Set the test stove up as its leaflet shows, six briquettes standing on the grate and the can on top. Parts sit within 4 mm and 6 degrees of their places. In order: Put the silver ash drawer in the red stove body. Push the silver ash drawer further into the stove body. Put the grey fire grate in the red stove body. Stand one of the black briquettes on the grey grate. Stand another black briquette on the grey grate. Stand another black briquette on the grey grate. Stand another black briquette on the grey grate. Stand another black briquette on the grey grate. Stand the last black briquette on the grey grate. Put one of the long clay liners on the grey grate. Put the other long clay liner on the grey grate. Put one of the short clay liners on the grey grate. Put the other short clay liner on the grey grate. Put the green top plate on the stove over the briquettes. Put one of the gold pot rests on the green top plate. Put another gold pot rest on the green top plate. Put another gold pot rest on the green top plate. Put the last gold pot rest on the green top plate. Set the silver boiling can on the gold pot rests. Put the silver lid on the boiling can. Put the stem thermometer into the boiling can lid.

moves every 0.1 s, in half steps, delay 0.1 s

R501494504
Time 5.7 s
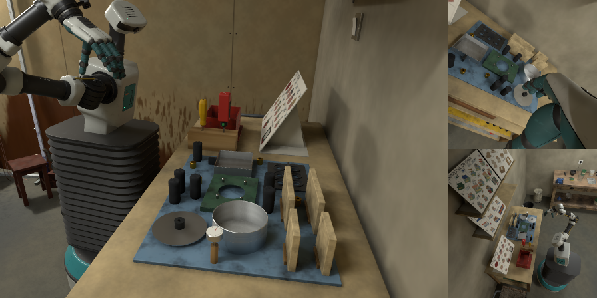C523 R425537461500600500597500475096t515488623i521606624m504606625r487607622l472604602e341542466

R499490503e505504494
R498480504e503496493
R496468505499500498500e500482493
R496456505e497466495
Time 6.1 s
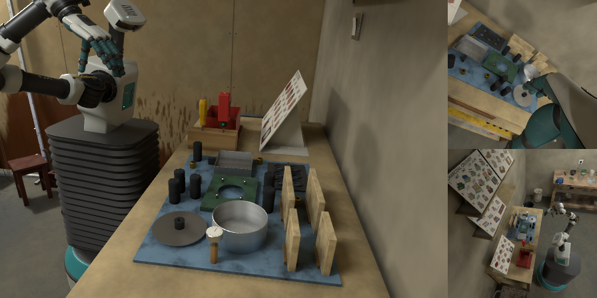C523 R424535461500600500597500475096t515488623i521606624m504606625r487607622l472604602e340540466

R498448504e489448502
R499438503e481424518
R501442504e485430513
R501446504e491444504
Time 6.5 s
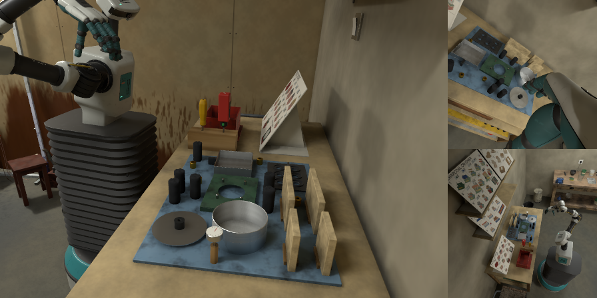C523 R423524461501600500597499475096t515488623i521606624m504606625r487607622l472604602e336526470

R504452502e497456495
R504452502e498456494
R502454503e499460491
R502450503e494450499
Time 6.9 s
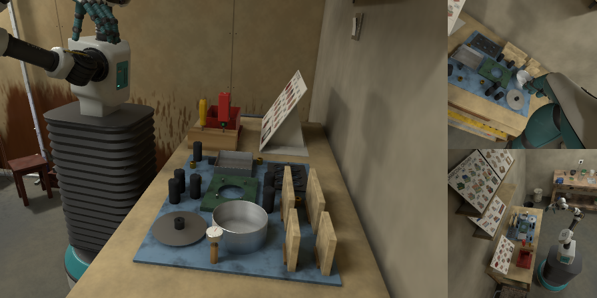C523 R423515461501600500597499475096t515488623i521606624m504606625r487607622l472604602e334513472

R504452502e496450501
R505454504e497454499
R505456504e498460494
R504456502e498460494
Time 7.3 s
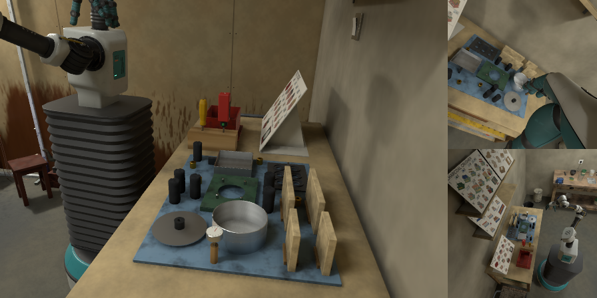C523 R424505462501600500597499475096t515488623i521606624m504606625r487607622l472604602e332501473

R504456502e499458496
R504456502e499458496
R504456502e499458496
R504460502e502466489
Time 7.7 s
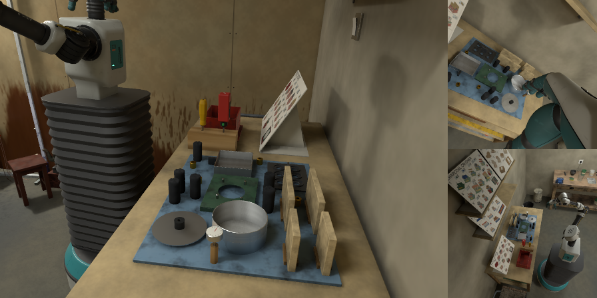C523 R424496461501600500597499475096t515488623i521606624m504606625r487607622l472604602e331490474

R507472503e508490473
R506484501e510502472
R506494501501500502500e507506485
hold
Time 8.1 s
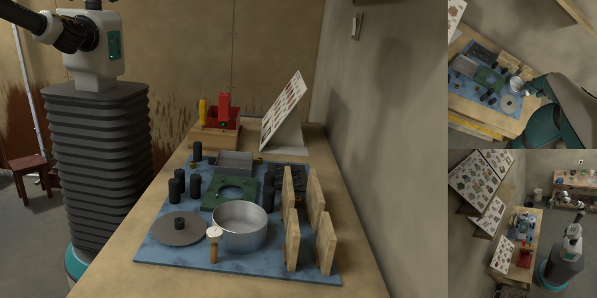C523 R424492461501600500597499475096t515488623i521606624m504606625r487607622l472604602e332485471

hold
hold
hold
hold
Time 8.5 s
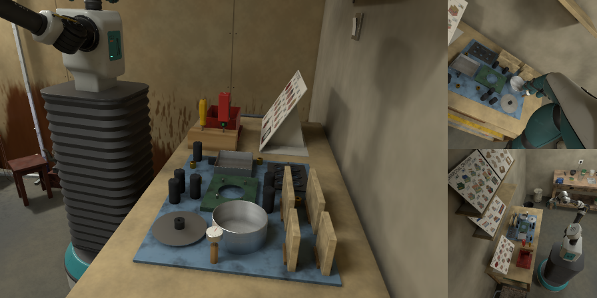C523 R424492461500600500597500475096t515488623i521606624m504606625r487607622l472604602e332484472

R507496500497502499500
R515496497496504498500
R523498491495504496500
R531498488493506493500
